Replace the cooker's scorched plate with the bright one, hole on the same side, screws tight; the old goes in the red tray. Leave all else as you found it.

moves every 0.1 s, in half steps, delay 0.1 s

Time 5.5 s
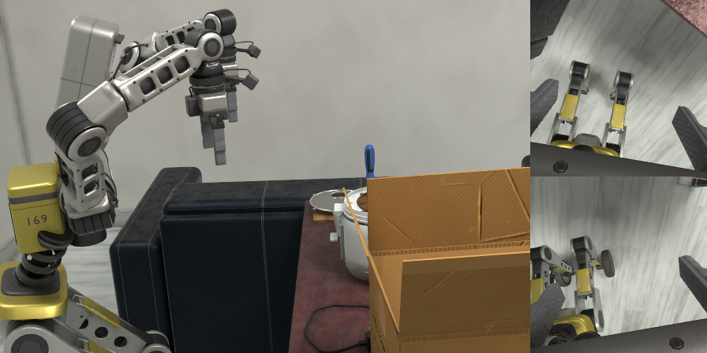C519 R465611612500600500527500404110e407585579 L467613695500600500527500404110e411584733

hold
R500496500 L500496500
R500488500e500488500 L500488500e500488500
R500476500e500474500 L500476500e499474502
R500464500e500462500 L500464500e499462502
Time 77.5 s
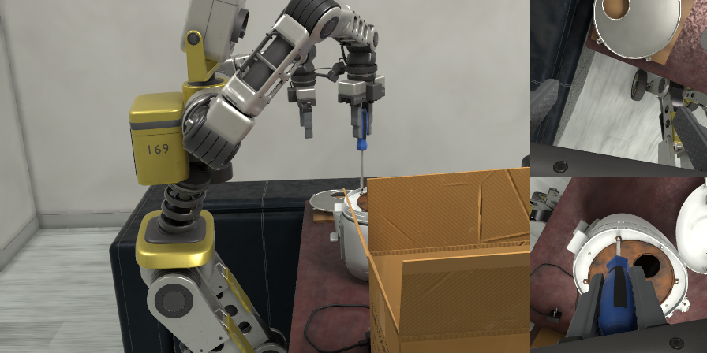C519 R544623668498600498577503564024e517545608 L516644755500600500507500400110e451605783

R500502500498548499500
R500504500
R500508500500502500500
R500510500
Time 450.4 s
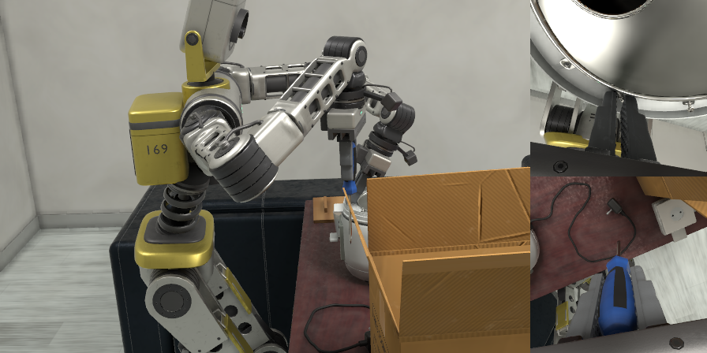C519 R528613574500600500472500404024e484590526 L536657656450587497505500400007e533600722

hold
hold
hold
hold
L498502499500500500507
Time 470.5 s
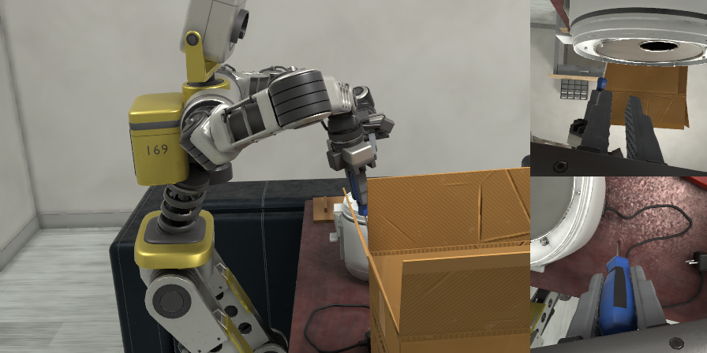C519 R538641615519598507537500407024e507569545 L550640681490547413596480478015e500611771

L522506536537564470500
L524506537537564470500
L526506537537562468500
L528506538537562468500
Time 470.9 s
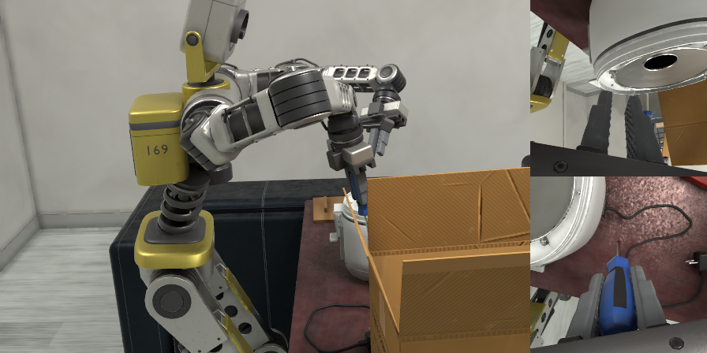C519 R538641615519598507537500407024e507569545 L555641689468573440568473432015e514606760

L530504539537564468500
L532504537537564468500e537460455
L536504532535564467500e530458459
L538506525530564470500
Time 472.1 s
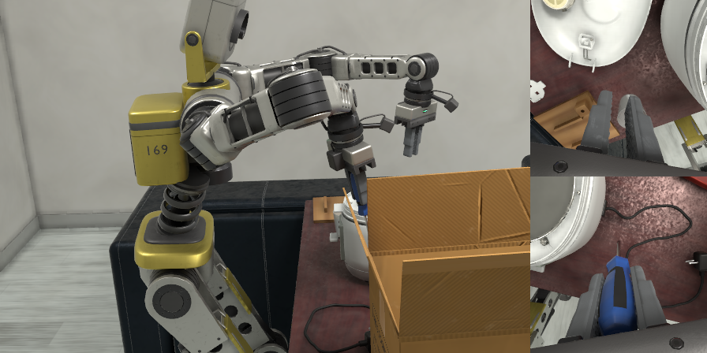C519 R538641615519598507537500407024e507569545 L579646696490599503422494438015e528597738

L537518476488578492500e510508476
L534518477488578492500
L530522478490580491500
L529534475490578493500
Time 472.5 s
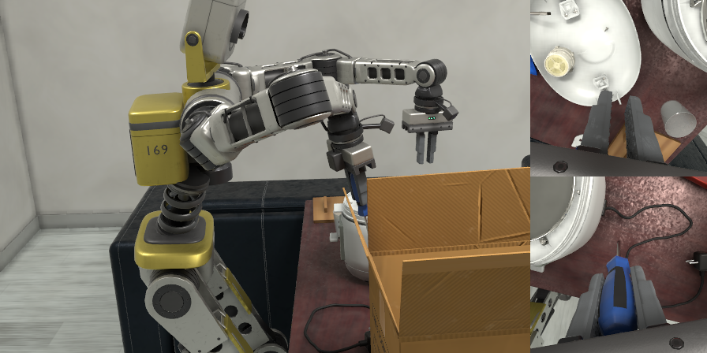C519 R538641615519598507537500407024e507569545 L586650691496600499400496493015e530599733

L529550473491574495500
L523570474492566500500
L512584476494558500500
L505580485496538501500
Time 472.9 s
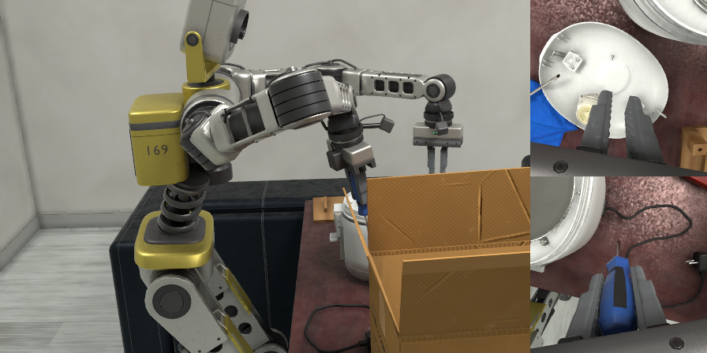C519 R538641615519598507537500407024e507569545 L591660686497600495408499539015e532605727

L502566492498520499500e500526481
L501556496
L501554498
L500556500
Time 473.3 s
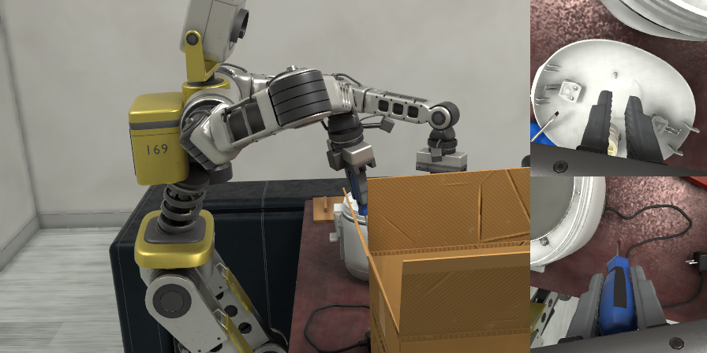C519 R538641615519598507537500407024e507569545 L592676684495600493417500556015e532611722

L500554500
L500550500
L500542500
L500526500
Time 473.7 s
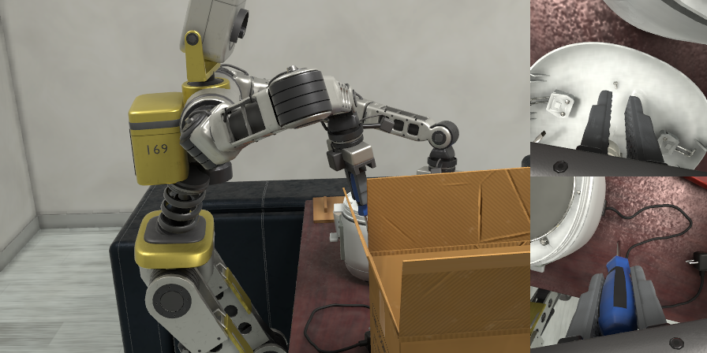C519 R538641615519598507537500407024e507569545 L592687684495600494417500556015e531617719

hold
hold
hold
L503516499497496501500
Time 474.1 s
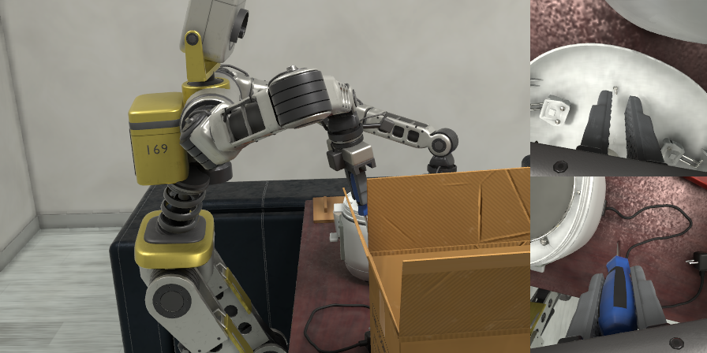C519 R538641615519598507537500407024e507569545 L592691684495600494417500556015e531619717

L503532497497492501500
L502534494500492500500
L501524498500496500500
L501518498
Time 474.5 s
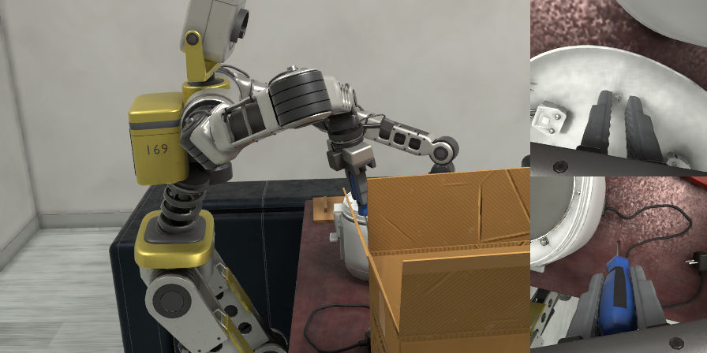C519 R538641615519598507537500407024e507569545 L592696683495600493414500552015e531622714

L502514501
L501512498
L500512500
L500508500
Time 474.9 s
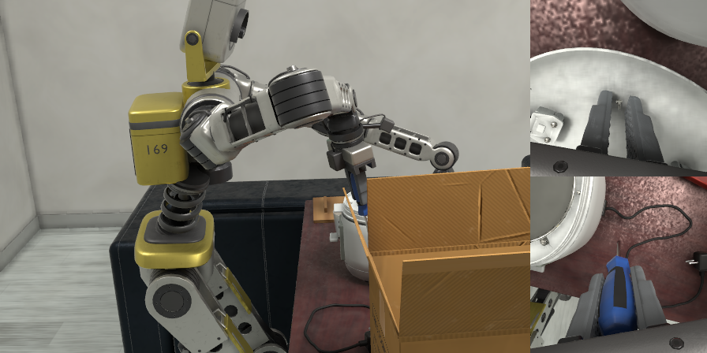C519 R538641615519598507537500407024e507569545 L592699683495600492414500552015e530623711

hold
hold
hold
hold
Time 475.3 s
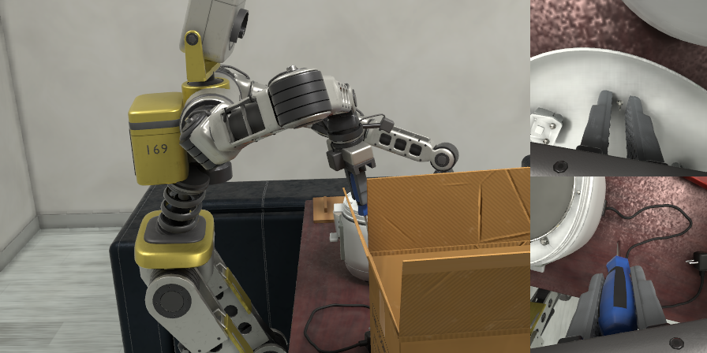C519 R537641615519598507537500407024e507569545 L592700683495600492414500552015e530623710

hold
hold
hold
hold
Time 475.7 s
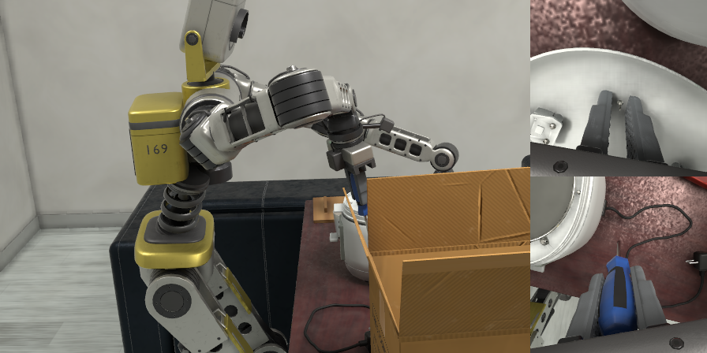C519 R537641615519598507537500407024e507569545 L592700683495600492414500552015e530623710

hold
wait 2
L500504500
L497506501
hold
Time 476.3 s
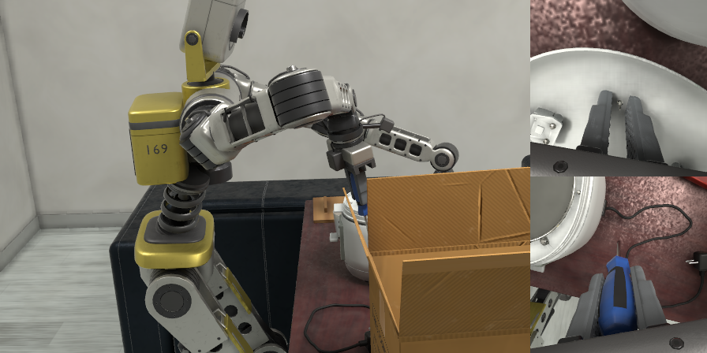C519 R537641615519598507537500407024e507569545 L592700683495600492414500552015e530623710

hold
hold
L498504499500498500497
hold
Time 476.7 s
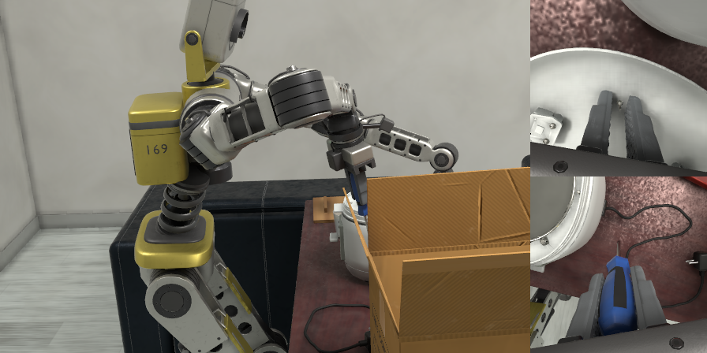C519 R537641615519598507537500407024e507569545 L592700683495600492414500551014e530624711

hold
L499502502500500500497
hold
L499502502500500500497
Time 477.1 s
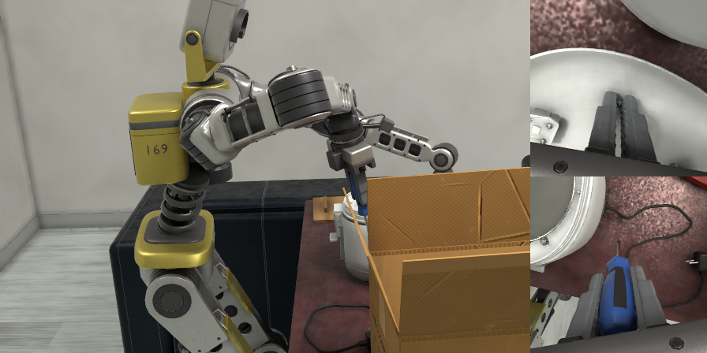C519 R537641615519598507537500407024e507569545 L592700683496600492414500551007e530624711

hold
hold
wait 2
L500502500500500500507
hold
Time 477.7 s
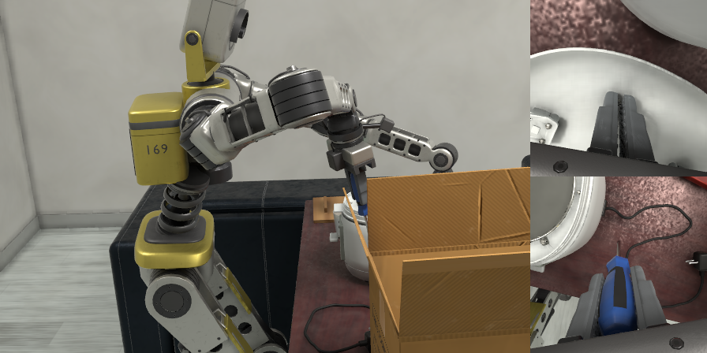C519 R538641615519598507537500407024e507569545 L592700683496600492414500551004e530624711

hold
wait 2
L499494502
L499486502
L500474500
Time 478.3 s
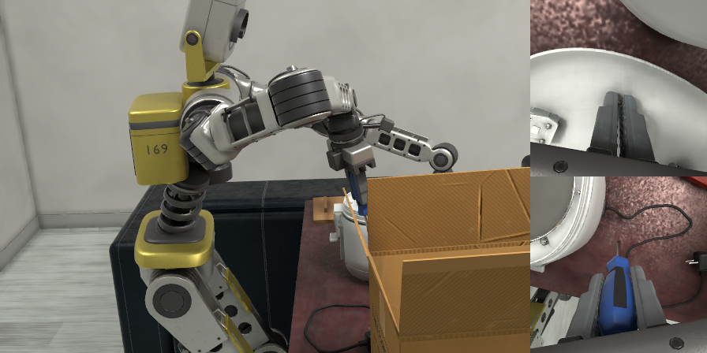C519 R538641615519598507537500407024e507569545 L592699683496600492414500551005e530624712

L501464498
L500462500
L500466500e507478517
L499480502
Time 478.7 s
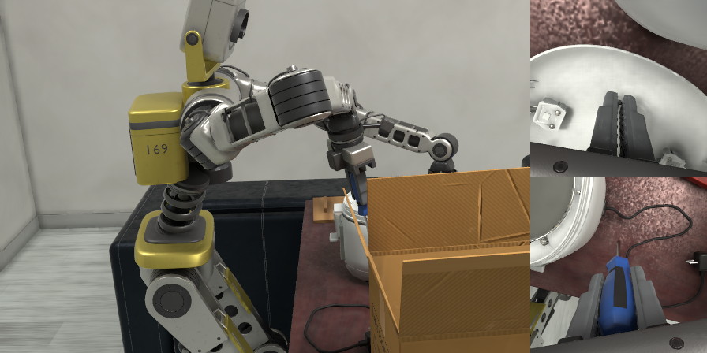C519 R538641615519598507537500407024e507569545 L592693683496600492414500551005e531621716

hold
L500500500499500502500
hold
hold
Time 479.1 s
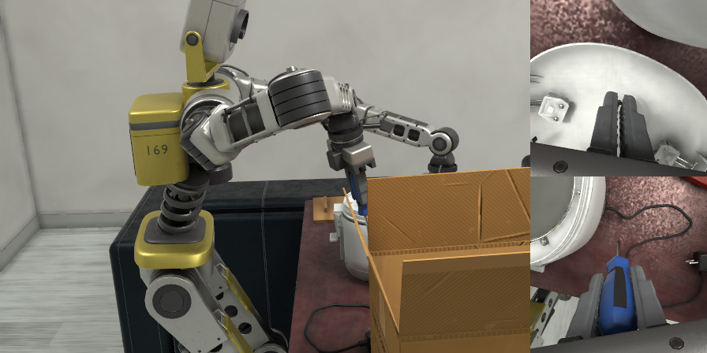C519 R538641615519598507537500407024e507569545 L592690683495600492414500551005e531619717

L501474504
L499446510
L491426529
L479426546500496500500
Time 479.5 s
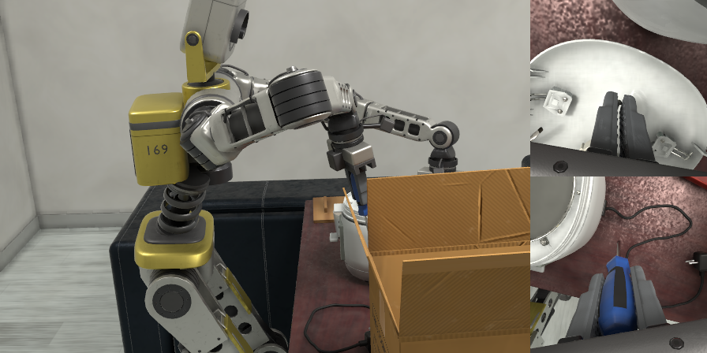C519 R538641615519598507537500407024e507569545 L592683685495600492414500551005e531614724

L465440565500490500500
L453460577500486500500e466476603
L446474586502484501500
L444480587502484501500
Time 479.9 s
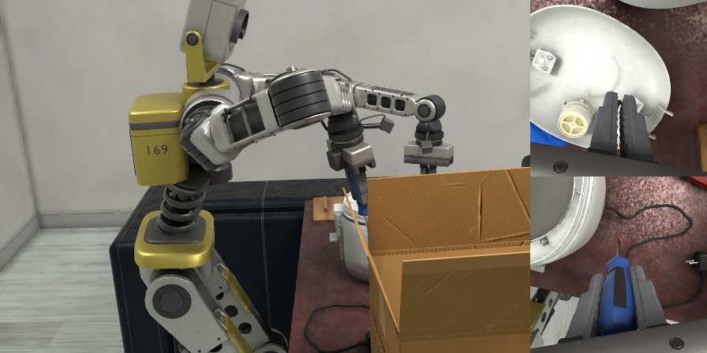C519 R538641615519598507537500407024e507569544 L584671699497600492410501544005e524609745

L440486584502486501500
L438490583501486503500
L435498580499488502500
L432506577500490500500
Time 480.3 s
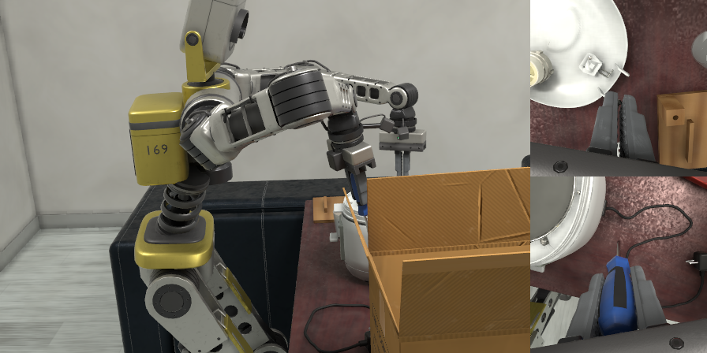C519 R538641615519598507537500407024e507569544 L571668718498600493406500534005e510608763

L429512574500490500500e422488564
L425516573499492502500
L425518571499492502500
L426520569500492500500
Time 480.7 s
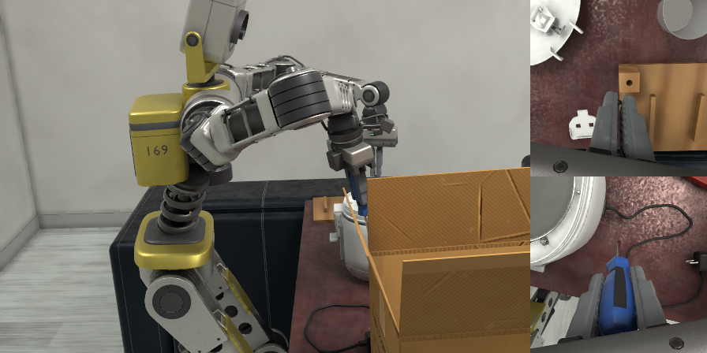C519 R538641615519598507537500407024e507569544 L555671734498600493404500528005e492606776

L429524568502490501500
L434526565502490501500
L446532552499494502500
L461536536499496502500
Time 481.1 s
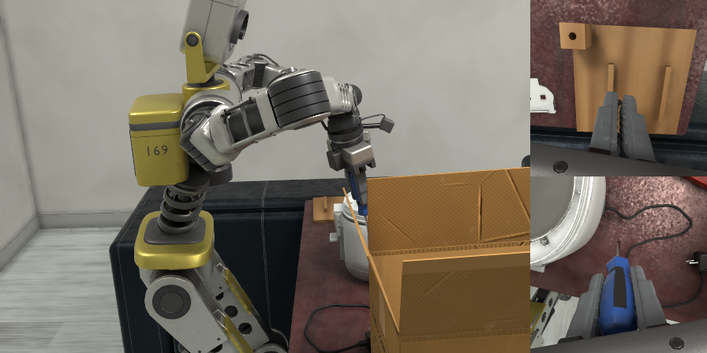C519 R538641615519598507537500407024e507569544 L540676748499600493402500521005e476605782

L476542522
L488548513
L494552506
L499552502
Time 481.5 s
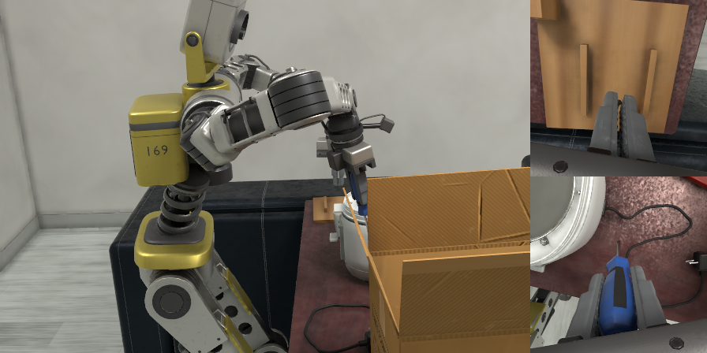C519 R538641615519598507537500407024e507569544 L536684752498600493402500520005e474605782

L500546500
L500540500
L501524498
hold
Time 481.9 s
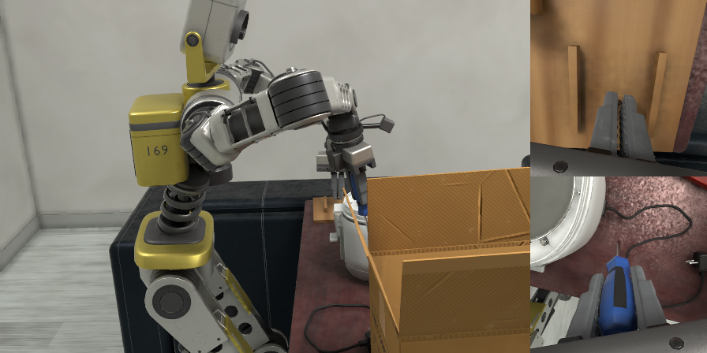C519 R538641615519598507537500407024e507569545 L535695752498600493402499520005e477609781

hold
hold
L499508502
L499514502501498498500
L500514500
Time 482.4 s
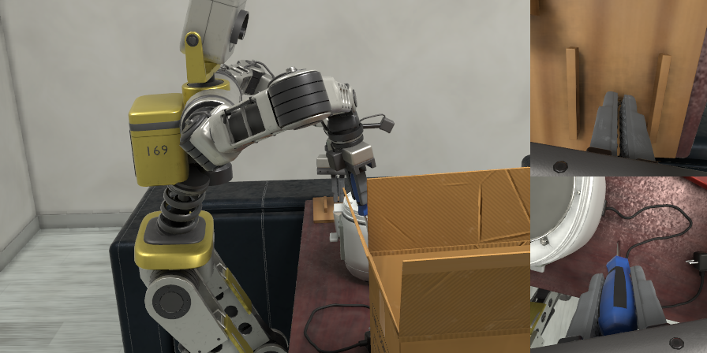C519 R538641615519598507537500407024e507569545 L536696752498600493402500520005e477609781

L501510498
hold
hold
hold
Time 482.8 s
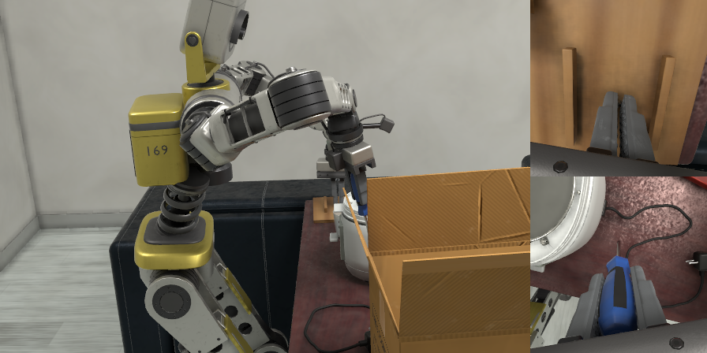C519 R538641615519598507537500407024e507569545 L536698752499600493402500519005e477609781

L500502500500500500510
hold
hold
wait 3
L500488500500494500500
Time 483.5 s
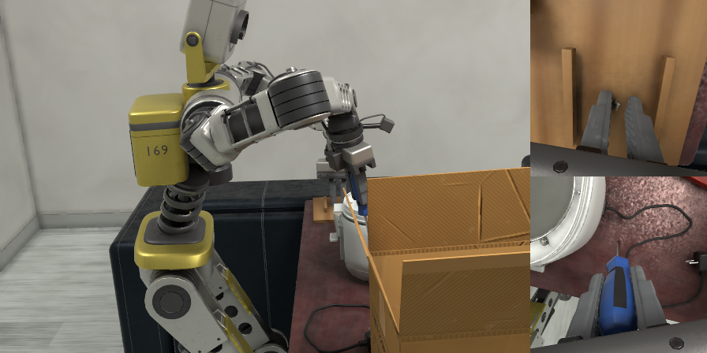C519 R538641615519598507537500407024e507569545 L536698752499600493402500519015e477610781

L501478498499482502500
L501482498499456502500
L501494498502430501500
L500500500502416501500e497492501
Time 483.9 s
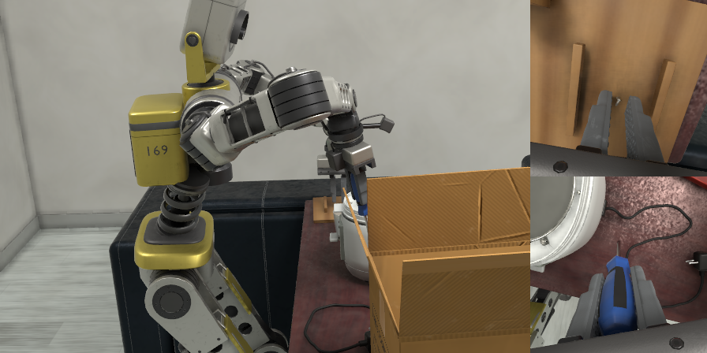C519 R538641615519598507537500407024e507569545 L536695752499600493400500503015e476609781

L500500500501410503500
L500498500501406503500
L499500497501406503500
L501500498503408503500
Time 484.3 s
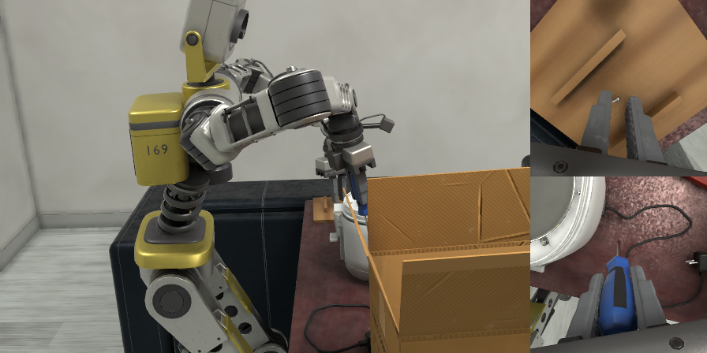C519 R538641615519598507537500407024e507569545 L536695752502600495419499441015e476608781

L501500498503408503500
L499500497501406503500
L499500497500406500500
L499500497499406502500
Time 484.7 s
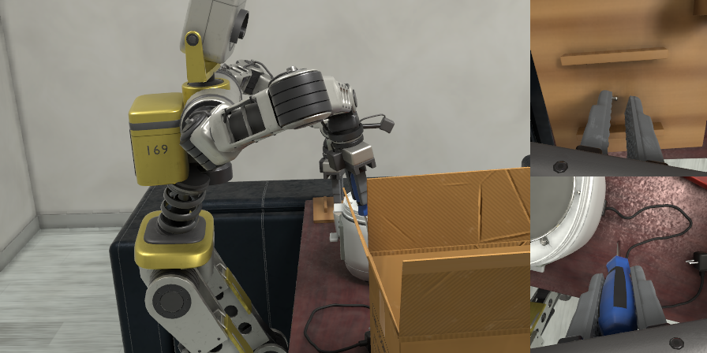C519 R538641615519598507537500407024e507569545 L536695752503600499475499403015e476609781

L498500499499406502500
L500500500499406502500
L499502497499408502500e504500499
L499502497497408501500
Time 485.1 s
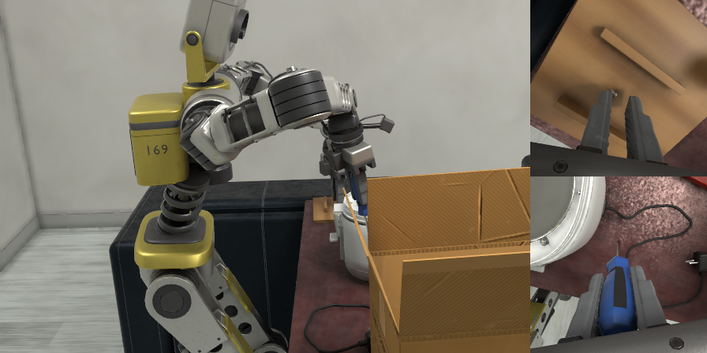C519 R538641615519598507537500407024e507569545 L535695751502600500543499410015e476609781

L501500498497408501500
L501502498499414502500
L499504497499428502500
L499506497499452502500
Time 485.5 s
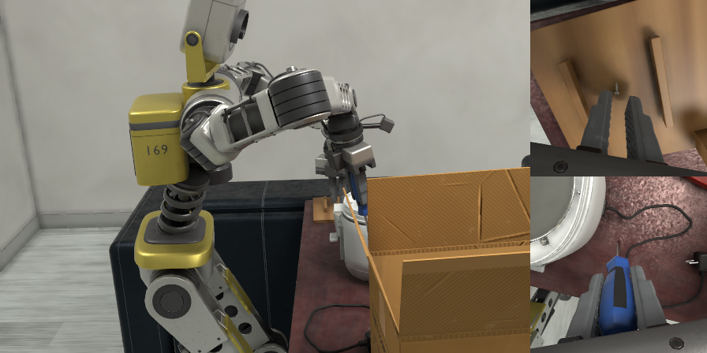C519 R538641615519598507537500407024e507569545 L535695751501600500590499456015e477610781

L501506498500474500500
L500506500500488500500
hold
hold
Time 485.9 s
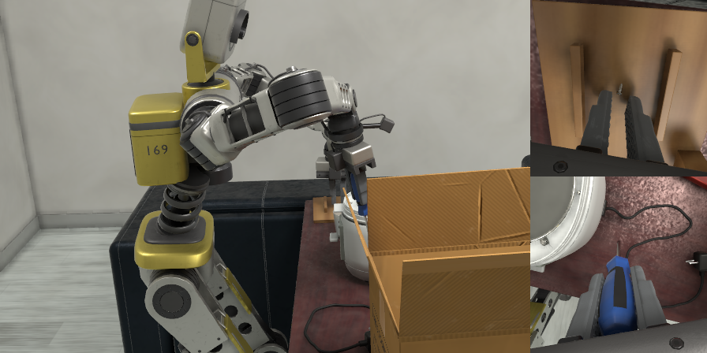C519 R538641615519598507537500407024e507569545 L535696750500600500598500480015e477611780

hold
L498504499
L499508497
L499508497
L500508500
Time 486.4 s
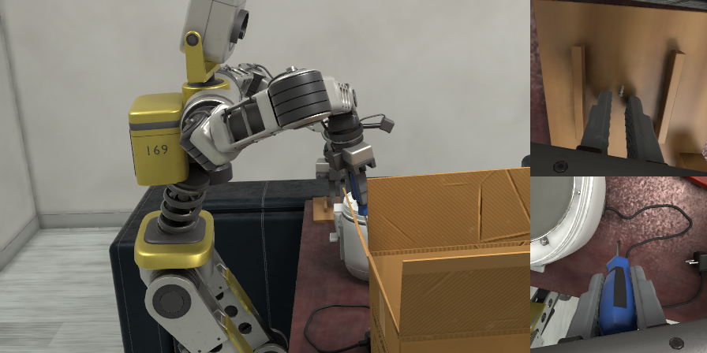C519 R538641615519598507537500407024e507569545 L535698750500600500598500480015e477611780

hold
L500502500
hold
hold
L500500500500500500485
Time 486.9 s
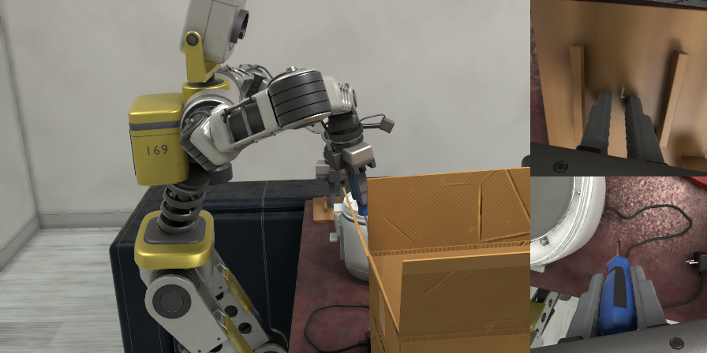C519 R538641615519598507537500407024e507569545 L535698750500600500598500480015e478611780

hold
hold
hold
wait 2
R504500499 L500486500
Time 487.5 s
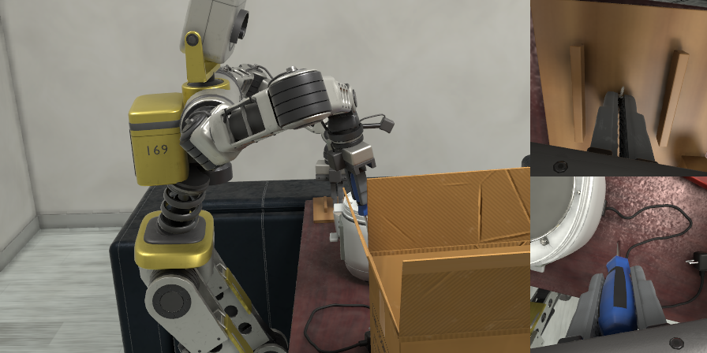C519 R538641615519598507537500407024e507569545 L535698750500600500598500480004e478611780

R509500499501500498500 L500470500
R511500499501502496500 L500462500
R511498499501502496500 L501460498497498501500
R513498498501502496500 L501446498493494502500
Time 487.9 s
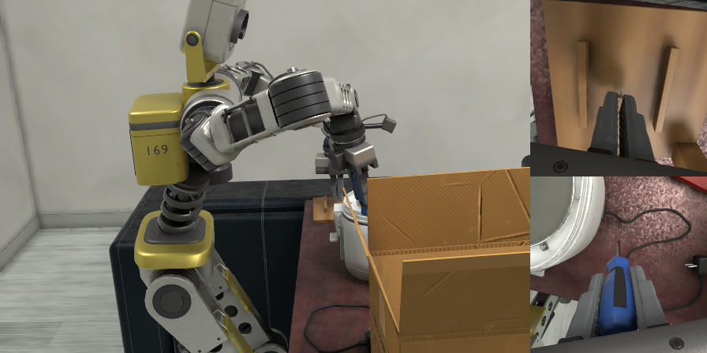C519 R540641615520598508536500407024e507569544 L535691750500600499598500480004e476609781

R515500498501502496500 L501428496489490503500
R517500499501502496500 L506412487485488502500
R517500499501502496500 L513404473480488502500
R520498498502502494500 L526412451474490504500e517482499
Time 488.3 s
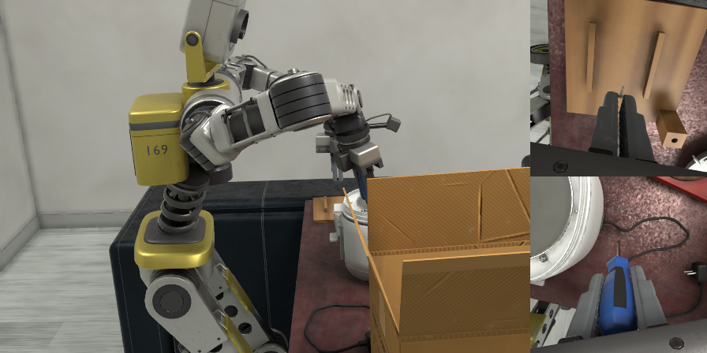C519 R543641615523597508535500406024e508570544 L536673747499599488599499489004e472605782

R522498496502504494500 L540426431465494504500e533494494
R522500496502504494500 L548434421463494503500e543504490
R523500499502502494500 L546438418463494503500e546508487
R523498499502502494500 L549436417464494501500e548500486
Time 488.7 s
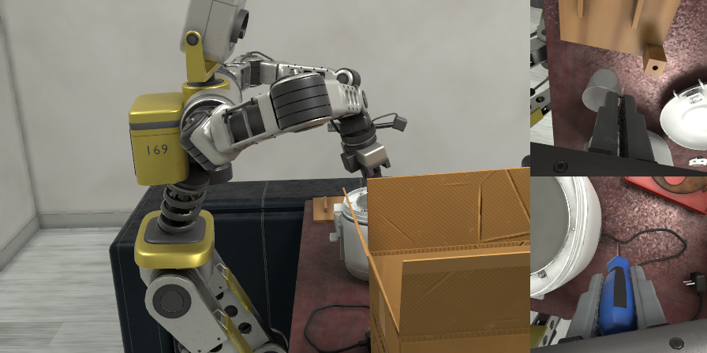C519 R547641614527596509533499406024e508570544 L544659733498594466600500493004e478604781

R524498497502504492500 L549438417464494501500e547506483
R524500497502504492500 L550442413461494503500e550508480
R523500499502504494500 L549452409460496502500
R523500499502502494500 L549466404460498500500
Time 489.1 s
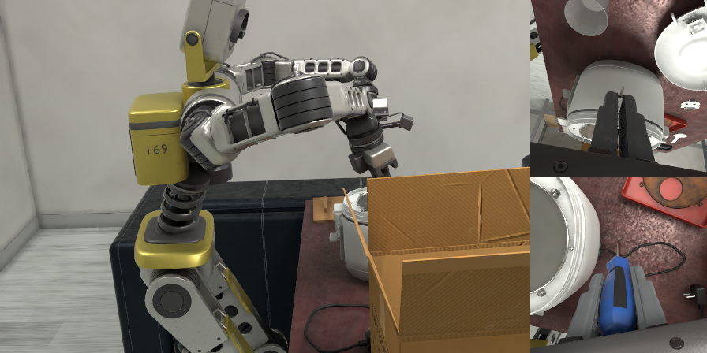C519 R553641614532594510530499405024e508571544 L556645712498579439600500497004e492606776

R521498498502502494500e499496502 L548478400460498500500
R522498496502504494500 L547486397460498502500
R520498498502504494500 L546488399458500501500
R517500499502502494500 L548488400458500500500
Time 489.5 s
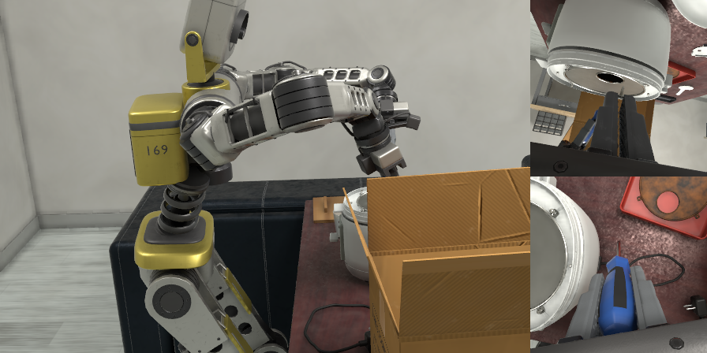C519 R557641613536593510528499404024e508571545 L565642693498560420600501498004e501611770

R517500499502502494500 L548490400460498500500
R516498497 L543498402462498501500
R515498498501502496500 L536510411466498500500e537544440
R513498500501502496500 L521526433479500500500
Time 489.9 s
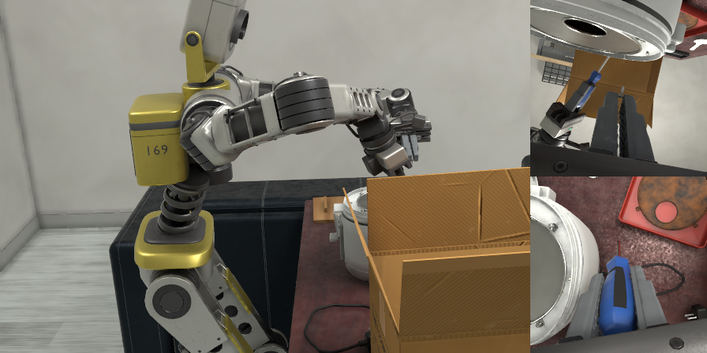C519 R561641613540591511526500404024e509571545 L576641669498532405600500498004e513623755

R511500499501502496500 L506538460
R509500499 L500536481
R509500499 L500530492
R506500500501502498500 L499528497
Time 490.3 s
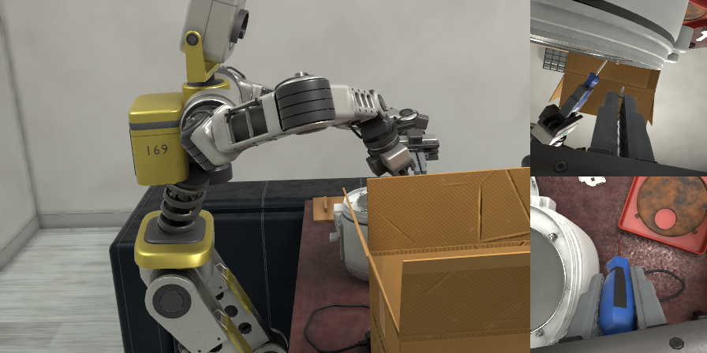C519 R563641613541590511526500403024e509572545 L577647664498528404600500498004e515627751

R504500501 L500524500
R502498501 L500514500
hold
hold
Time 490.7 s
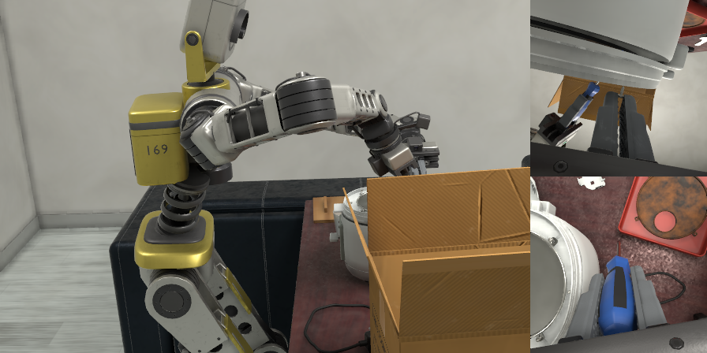C519 R564641613542590511525500403024e510572545 L577652663498529404600500498004e515629749

R500500500
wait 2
L502502501
L504504501
L502506501
L500508500
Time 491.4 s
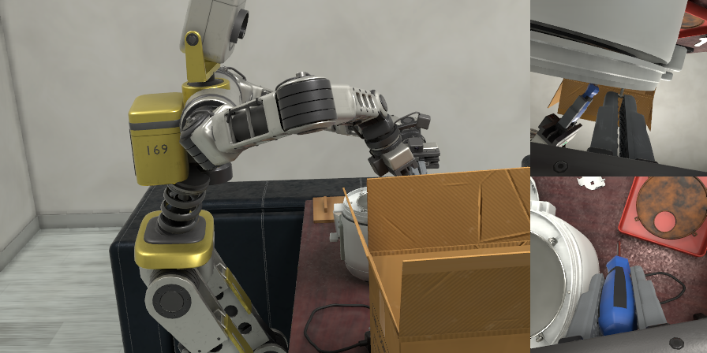C519 R564641613542590511525500403024e510572545 L577652663498529404600500498004e515630749

L500506500
L502504501
hold
hold
